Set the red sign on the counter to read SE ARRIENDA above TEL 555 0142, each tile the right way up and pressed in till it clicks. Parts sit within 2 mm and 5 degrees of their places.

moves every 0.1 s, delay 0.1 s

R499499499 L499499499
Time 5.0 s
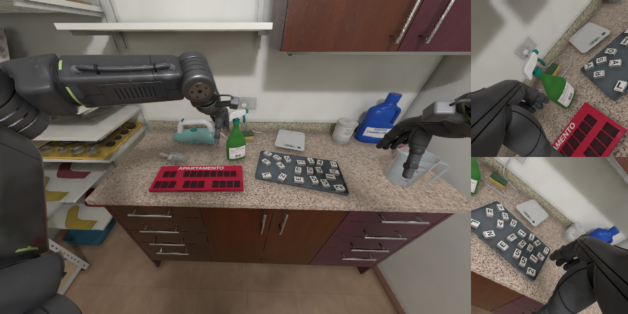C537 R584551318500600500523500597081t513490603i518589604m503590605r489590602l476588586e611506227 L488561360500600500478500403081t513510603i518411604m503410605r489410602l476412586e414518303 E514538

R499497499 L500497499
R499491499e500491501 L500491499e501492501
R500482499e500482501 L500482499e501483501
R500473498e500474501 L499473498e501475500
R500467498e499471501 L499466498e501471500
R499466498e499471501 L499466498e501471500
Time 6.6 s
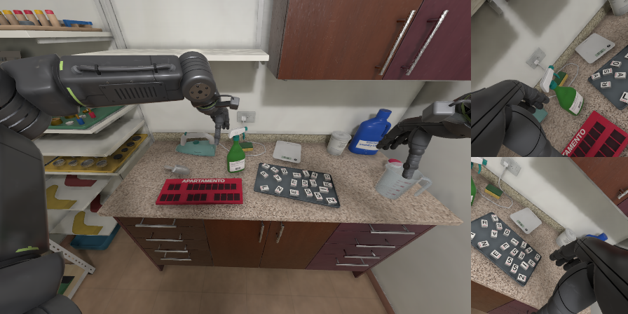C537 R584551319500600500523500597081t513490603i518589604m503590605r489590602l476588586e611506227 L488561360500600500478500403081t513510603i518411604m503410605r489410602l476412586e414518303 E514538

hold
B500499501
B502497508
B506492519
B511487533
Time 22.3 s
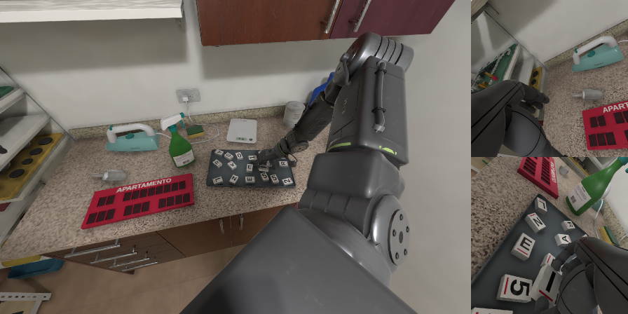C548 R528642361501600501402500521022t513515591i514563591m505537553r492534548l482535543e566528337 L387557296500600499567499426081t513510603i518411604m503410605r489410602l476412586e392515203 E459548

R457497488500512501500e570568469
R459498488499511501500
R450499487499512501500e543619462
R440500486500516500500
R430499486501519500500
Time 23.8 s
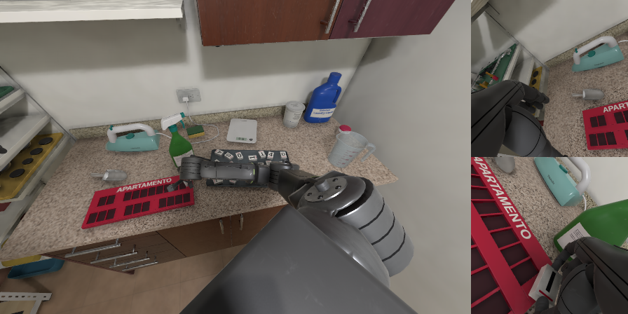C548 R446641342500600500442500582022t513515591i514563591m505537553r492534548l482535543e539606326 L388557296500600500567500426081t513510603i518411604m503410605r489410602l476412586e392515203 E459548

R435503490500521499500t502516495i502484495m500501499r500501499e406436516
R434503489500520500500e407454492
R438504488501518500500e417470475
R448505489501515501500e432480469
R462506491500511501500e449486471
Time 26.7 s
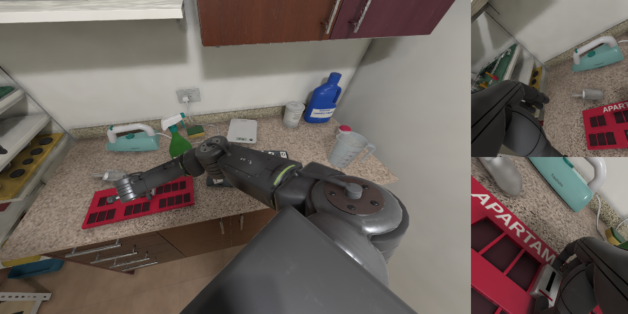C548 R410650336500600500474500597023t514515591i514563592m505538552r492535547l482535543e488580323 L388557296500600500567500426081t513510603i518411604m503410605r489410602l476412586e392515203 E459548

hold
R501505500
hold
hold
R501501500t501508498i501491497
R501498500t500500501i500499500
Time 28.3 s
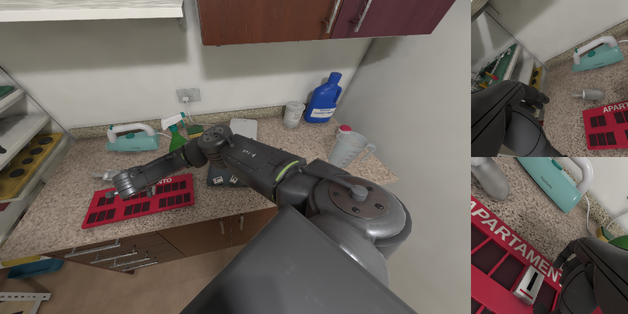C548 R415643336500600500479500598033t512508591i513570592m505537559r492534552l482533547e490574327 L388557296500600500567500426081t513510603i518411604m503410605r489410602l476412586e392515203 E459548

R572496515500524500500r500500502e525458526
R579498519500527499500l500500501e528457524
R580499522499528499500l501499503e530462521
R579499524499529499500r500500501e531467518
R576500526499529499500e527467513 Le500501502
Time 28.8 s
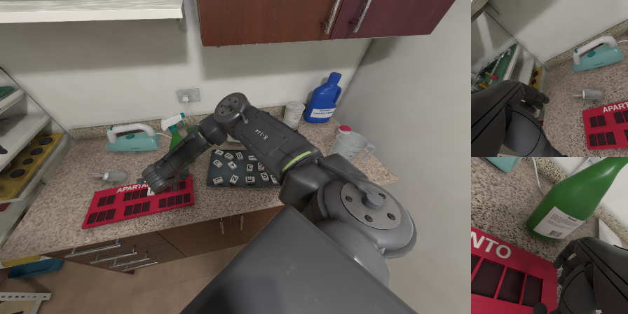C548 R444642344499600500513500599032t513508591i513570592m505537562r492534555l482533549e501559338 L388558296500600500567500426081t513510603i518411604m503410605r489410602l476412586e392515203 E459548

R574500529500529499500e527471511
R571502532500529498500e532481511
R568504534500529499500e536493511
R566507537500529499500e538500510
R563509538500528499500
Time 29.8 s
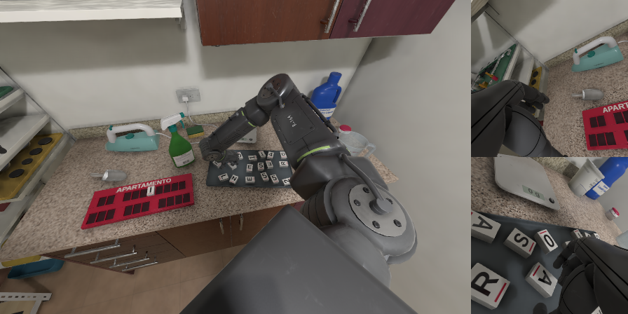C548 R493647371500600500577501564032t513508591i513570592m505537562r492534556l482533550e529551347 L388557296500600500567500426081t513510603i518411604m503410605r489410602l476412586e392515203 E459548

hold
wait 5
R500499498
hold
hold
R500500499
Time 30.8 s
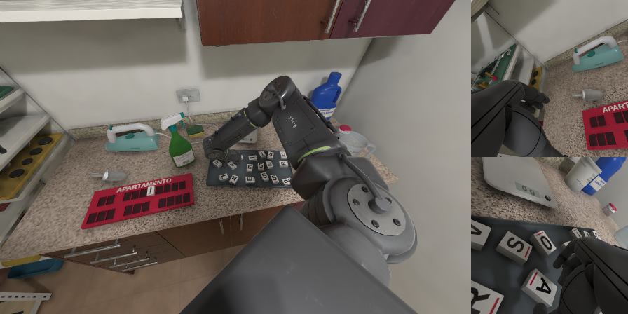C548 R495648372500600500579500561032t513508591i513570592m505537562r492534556l482533550e530552347 L388557296500600500567500426081t513510603i518411604m503410605r489410602l476412586e392515203 E459548

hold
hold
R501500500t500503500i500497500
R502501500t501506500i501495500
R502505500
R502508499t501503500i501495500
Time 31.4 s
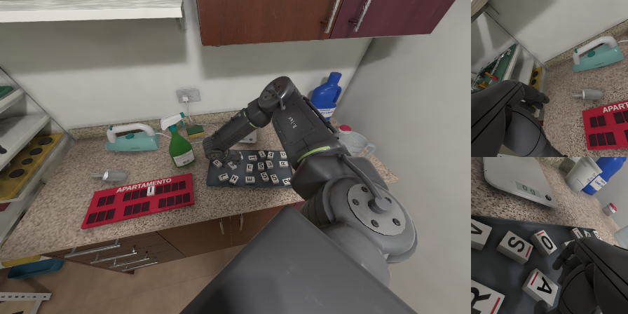C548 R495648373500600500579500561027t513512591i513567592m505537562r492534556l482533550e530553347 L388557296500600500567500426081t513510603i518411604m503410605r489410602l476412586e392515203 E459548

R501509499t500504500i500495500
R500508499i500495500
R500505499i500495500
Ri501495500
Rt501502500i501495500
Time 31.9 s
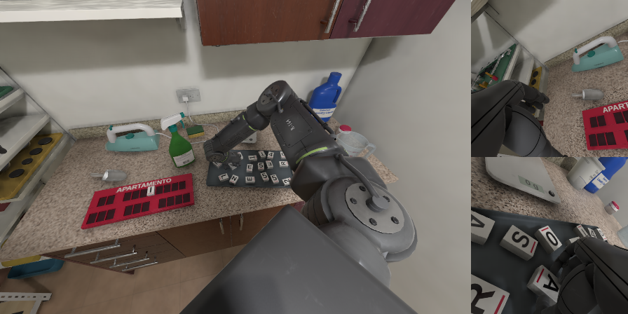C548 R495652373500600499579500561018t513517591i514559592m505537562r492534556l482533550e529555347 L388557296500600500567500426081t513510603i518411604m503410605r489410602l476412586e392515203 E459548

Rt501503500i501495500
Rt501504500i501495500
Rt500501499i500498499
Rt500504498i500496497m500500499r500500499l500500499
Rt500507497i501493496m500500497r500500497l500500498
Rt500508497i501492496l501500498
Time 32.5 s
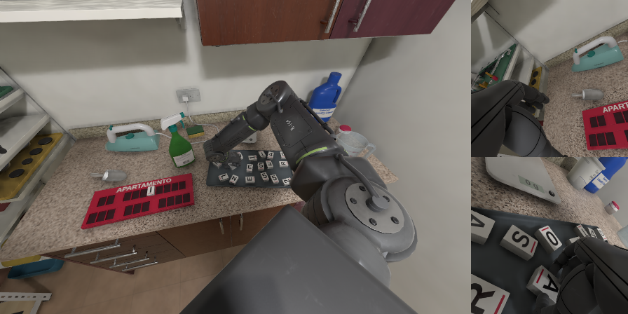C548 R495652373500600500579500561014t514519591i515555592m505537562r492534555l482533550e529555347 L388557296500600500567500426081t513510603i518411604m503410605r489410602l476412586e392515203 E459548

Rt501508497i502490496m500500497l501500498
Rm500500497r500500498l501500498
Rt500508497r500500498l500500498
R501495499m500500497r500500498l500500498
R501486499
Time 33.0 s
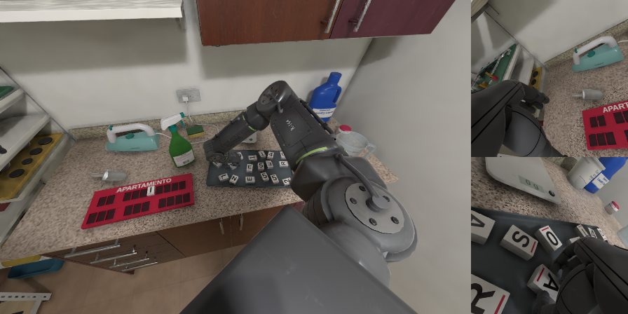C548 R495652373500600500579500561013t515521591i515556592m505537557r492534552l483533547e529555347 L388557296500600500567500426081t513510603i518411604m503410605r489410602l476412586e392515203 E459548

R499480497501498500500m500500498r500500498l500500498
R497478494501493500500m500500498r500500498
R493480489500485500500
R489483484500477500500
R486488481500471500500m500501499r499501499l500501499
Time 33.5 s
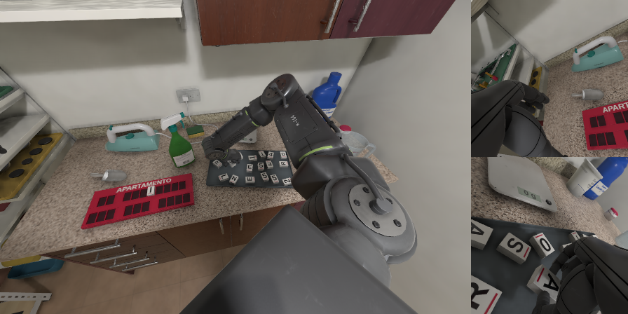C548 R494645371500600500575500566013t514521591i515556592m505537554r492533549l482533545e532551347 L388557296500600500567500426081t513510603i518411604m503410605r489410602l476412586e392515203 E459548

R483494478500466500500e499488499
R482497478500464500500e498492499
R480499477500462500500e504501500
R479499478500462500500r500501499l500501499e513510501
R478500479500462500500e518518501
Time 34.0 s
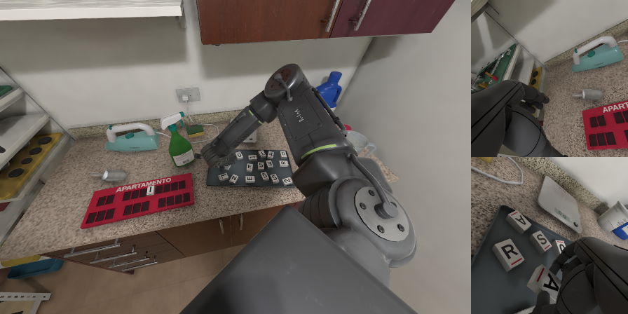C548 R487641363500600500536500593013t514521591i515556592m505538553r491534548l482534544e533546347 L388557296500600500567500426081t513510603i518411604m503410605r489410602l476412586e392514203 E459548

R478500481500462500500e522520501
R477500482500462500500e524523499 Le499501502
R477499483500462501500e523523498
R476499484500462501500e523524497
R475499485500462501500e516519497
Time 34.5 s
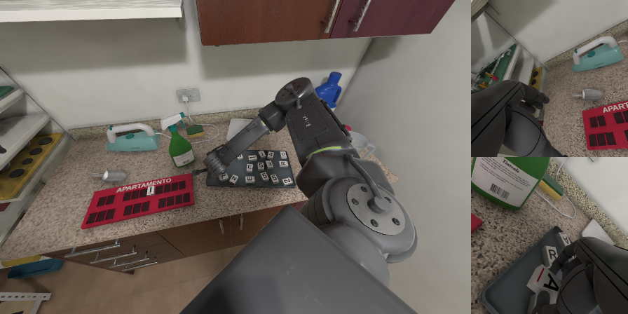C548 R477642355501600500481500598013t514521591i515556592m505538553r491535547l482535543e542554347 L388557296500600500567500426081t513510603i518411604m503410605r489410602l476412586e392515203 E459548

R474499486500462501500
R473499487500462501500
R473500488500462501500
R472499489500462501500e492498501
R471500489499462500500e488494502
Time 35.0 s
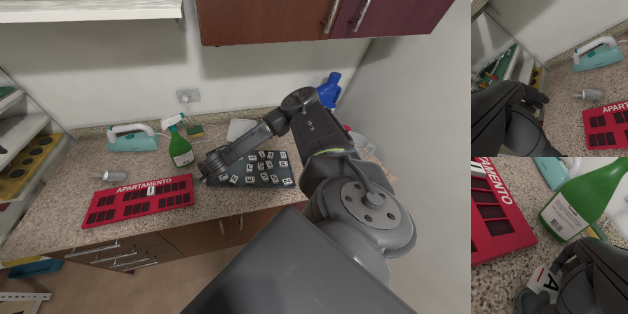C548 R466642349500600500432500573013t514521591i515556592m505538553r491535547l482535543e545558347 L388557296500600500567500426081t513510603i518411604m503410605r489410602l476412586e391515203 E459548

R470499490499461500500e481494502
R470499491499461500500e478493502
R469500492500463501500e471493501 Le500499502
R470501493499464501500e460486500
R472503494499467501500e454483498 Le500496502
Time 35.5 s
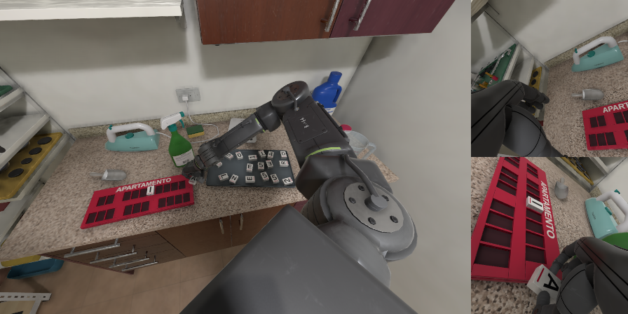C548 R454641345501600500403501525013t514521591i515556592m505538553r491535547l482535543e537555347 L388556296500600500567500426081t513510603i518411604m503410605r489410602l476412586e392515203 E459548

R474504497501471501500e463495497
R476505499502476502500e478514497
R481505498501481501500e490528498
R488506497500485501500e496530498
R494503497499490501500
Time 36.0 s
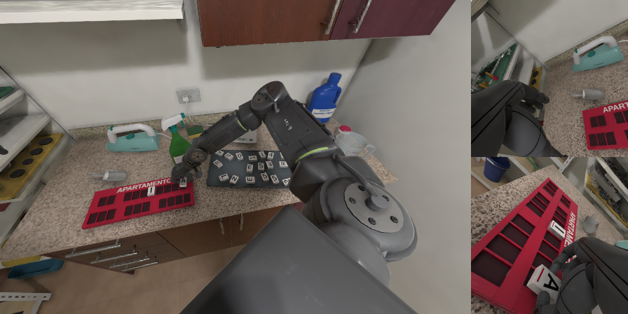C548 R443645344500600501401501485013t514521591i515556592m505538553r491535547l482535543e525556346 L388558296500600500567500426081t513510603i518411604m503410605r489410602l476412586e392515203 E459548

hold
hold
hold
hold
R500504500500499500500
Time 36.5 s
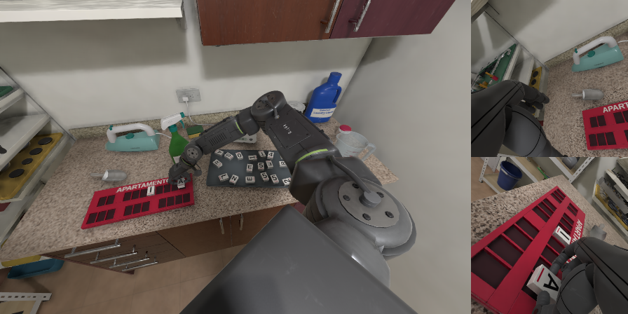C548 R441645343500600500403500476013t514521591i515556592m505538553r491535547l482535543e525561346 L388557296500600500567500426081t513510603i518411604m503410605r489410602l476412586e392514203 E459548

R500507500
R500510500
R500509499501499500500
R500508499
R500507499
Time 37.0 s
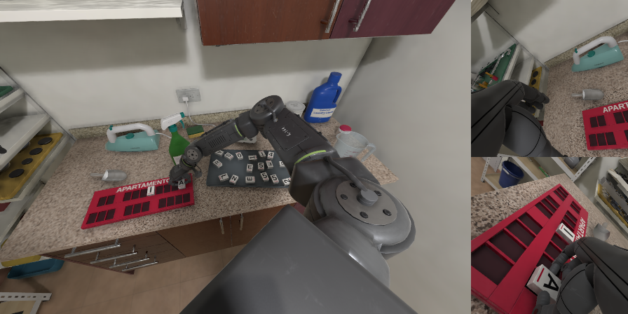C548 R440649343500600500403500475013t514521591i515556592m505538553r491535547l482535543e525564345 L388557296500600500567500426081t513510603i518411604m503410605r489410602l476412586e392514203 E459548

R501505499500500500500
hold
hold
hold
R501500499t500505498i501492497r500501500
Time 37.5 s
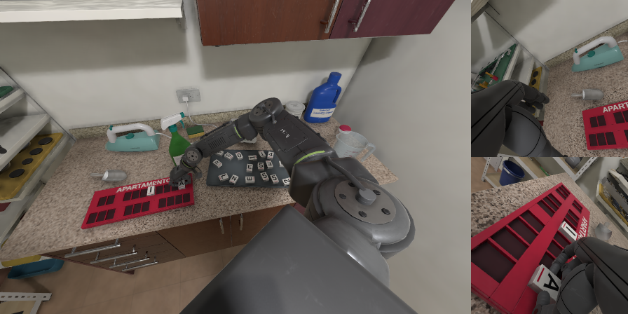C548 R440650344500600500403500475013t514521591i515556592m505538553r491535547l482535543e524565345 L388557296500600500567500426081t513510603i518411604m503410605r489410602l476412586e392514203 E459548

R501499499t500502499i500497499
Rt500499500i500501500r500499500
Rt500498500r500499500
R501498499t500497500i500502500
R501496499t500497500i500502500
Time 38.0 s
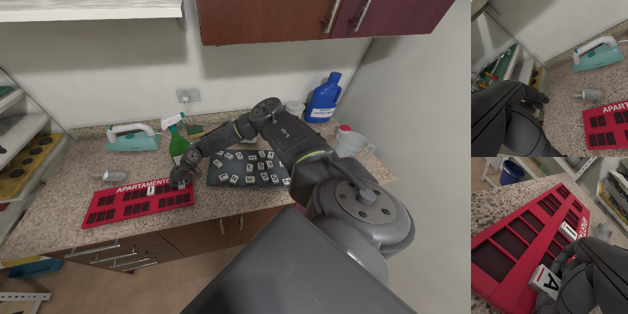C548 R440650343500600500403500475016t514519591i515557592m505538553r492535547l482535543e524565345 L388557296500600500567500426081t513510603i518411604m503410605r489410602l476412586e392514203 E459548

R501489499t499495500i499507500m500500501r500500501l500500501
R502483499500501500500t498490501i498511500m500499505l501498502
R510479502500505500500t498492501i498510500m500500505r500499505l500499504
R521480505500510500500t499495500m500500505r500499504l500499503
R538484510500517500500m500500505e532476505
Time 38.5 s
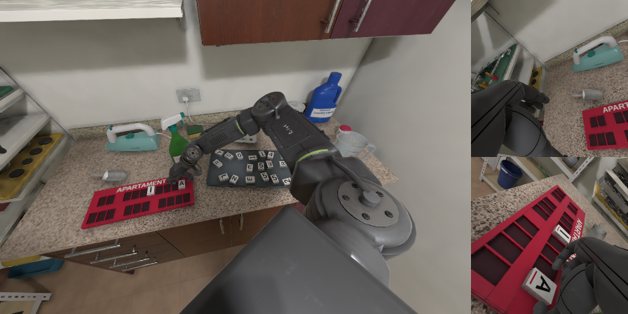C548 R442645344500600500403500478031t512509592i513569592m505537558r492534551l482533546e526562346 L388557296500600500567500426081t513510603i518411604m503410605r489410602l476412586e392514203 E459548

R552489513500523500500r500500502l500500503e551488502
R563494516500529500500e569504497
R569497518499533500500r500500502
R572499519500535500500r500500502l501500501
R573500520500535500500l501500501
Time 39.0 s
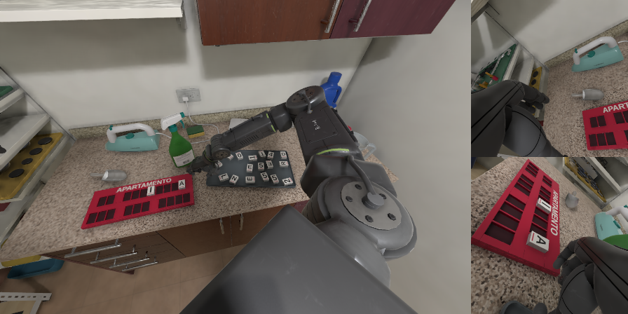C548 R468642352500600500402500520032t512508591i513570592m505537562r492534554l482533549e555559345 L388557296500600500567500426081t513510603i518411604m503410605r489410602l476412586e392515203 E459548

R573500520501535500500
R572499521500535500500r500500501
R572499520500535500500
R572500520500534500500
R573502520500534499500
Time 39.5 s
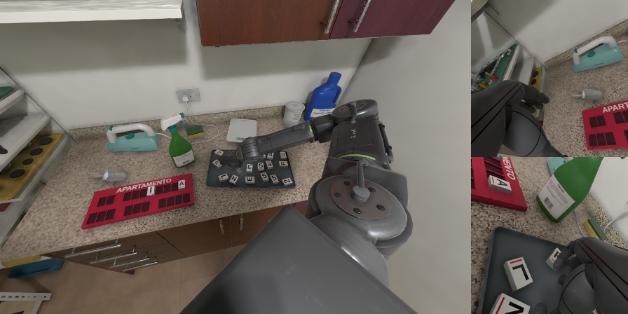C548 R495641360499600500421500561032t512508591i513570592m505537562r492534555l482533550e576560336 L388557296500600500567500426081t513510603i518411604m503410605r489410602l476412586e391515203 E459548

R573505520500535499500
R572507520500535499500
R571509519500534500500
R565510518500531500500
R557510515500527500500
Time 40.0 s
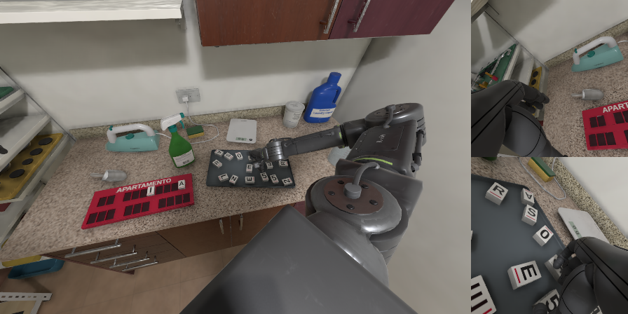C548 R525644369499600500460500592032t512508591i513570592m505537562r492534555l482533550e591556325 L387557296500600500567500426081t513510603i518411604m503410605r489410602l476412586e391515203 E459548

R543510511501521499500
R529509507501514499500
R515506503500508499500
R506502501
hold
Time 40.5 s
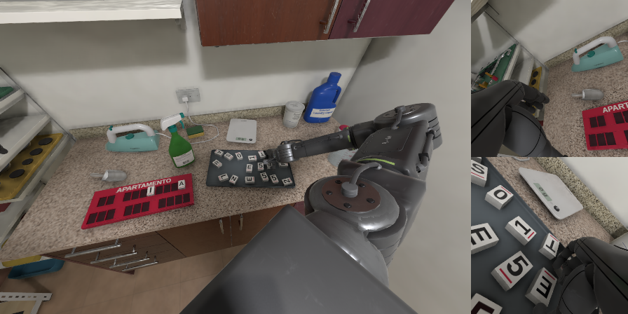C548 R540648374500600500484500599032t512508591i513570592m505537562r492534555l482533550e594555322 L387557296500600500567500426081t513510603i518411604m503410605r489410602l476412586e391515203 E459548

hold
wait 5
R499499500
R500500501501501500500
R500503501
R500507500
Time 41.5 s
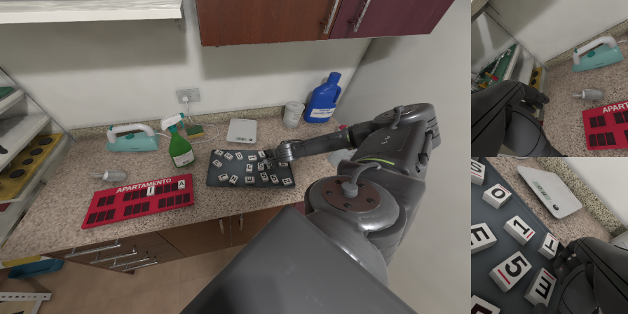C548 R540648374500600500485500599032t512508591i513570592m505537562r492534555l482533550e594555322 L387557296500600500567500426081t513510603i518411604m503410605r489410602l476412586e391515203 E459548

hold
hold
hold
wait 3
R500502499t501505499i501495499
R500504499
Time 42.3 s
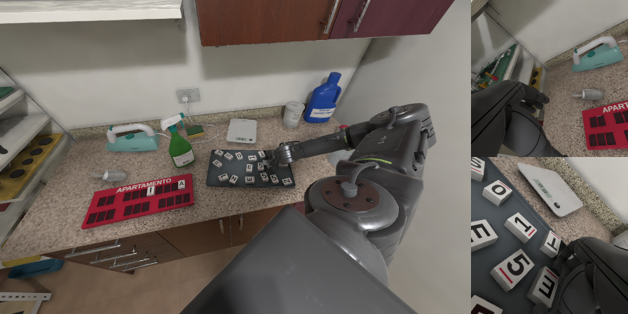C548 R540650375500600500485500599032t512508591i513570592m505537562r492534555l482533550e593556323 L387557296500600500567500426081t513510603i518411604m503410605r489410602l476412586e391515203 E459548

R500504499
Rt500505500i500495500
Rt500504500
Rt500499500i500499500
Rt501505499i501495498m500500499r500500499l500500499
Rt501511498i502489496m500500497r500500497l500500498
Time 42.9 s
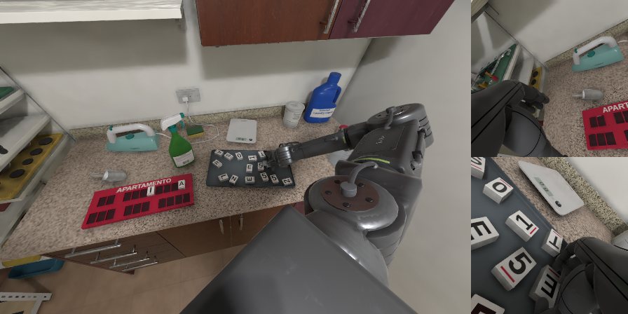C548 R540651375500600500485500599024t513513591i513564591m505537562r492534555l482533550e592556324 L387557296500600500567500426081t513510603i518411604m503410605r489410602l476412586e391515203 E459548

Rt501516496i502486494
Ri502486495m500500497l501500498
Rt501516496i502485495m500500497r500500498l501500498
Rr500500498
R500495499m500500497r500500498l500500498
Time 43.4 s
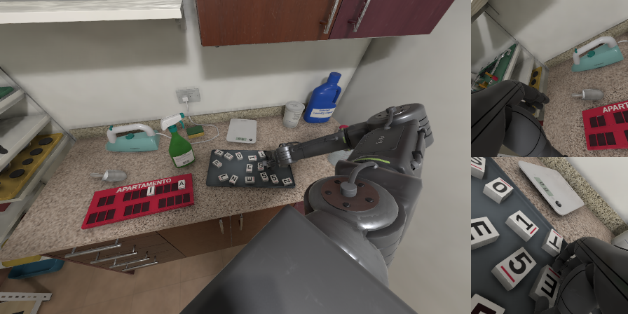C548 R540651375500600500485500599022t513515591i514563591m505537557r492534552l483533547e592556324 L387557296500600500567500426081t513510603i518411604m503410605r489410602l476412586e391515203 E459548

R500487499r500500498l500500498
R500479499
R500474498m500500498r500500498l500500498
R500477498
R500485498
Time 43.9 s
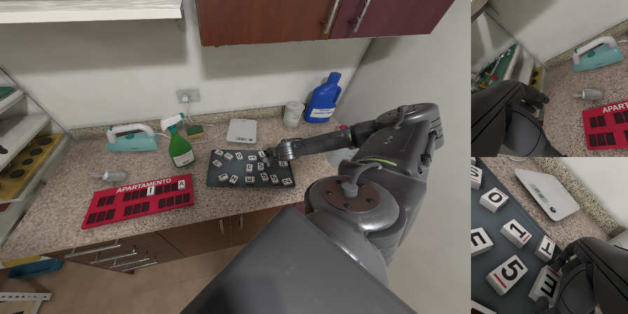C548 R540645375500600500485500599022t513515591i514563591m505537554r492533549l482533544e594554321 L387557296500600500567500426081t513510603i518411604m503410605r489410602l476412586e391515203 E459548

R500493499
Rm500501499r500501499l500501499
hold
hold
hold
Rt502516495r499501499l500501500 B503505500
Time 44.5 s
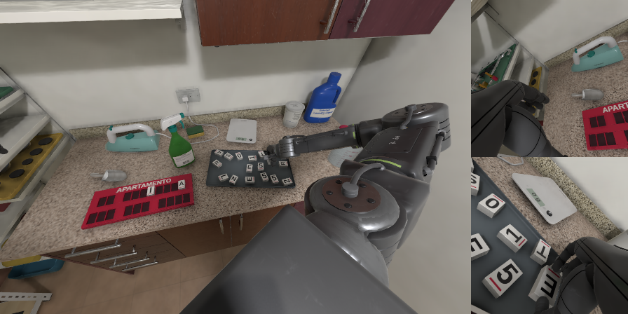C548 R540643375500600500485500599023t513515591i514563591m505538553r492534548l482534543e596553320 L387558296500600500567500426081t513510603i518411604m503410605r489410602l476412586e391515203 E459548

B508515500
B515527500
B521537500
B526546500
B529552500
